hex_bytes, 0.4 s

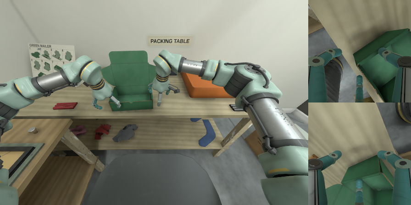R 30 384 482, -6 96 28, -89 8 -44, 99, tips 0 -56 147, 49 28 146, -53 29 146. L -249 387 430, -2 95 30, -8 -31 95, 97, tips 0 58 146, 48 -28 146, -48 -28 147. Base. Head 0 42. Camera 458, 0 67 74, 100 0 0

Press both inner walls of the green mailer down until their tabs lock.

81C81186080080080068880080080080080080081F7F97FB7FC7DE85D8008008006CF8007DF808800800800800800800800800800800800
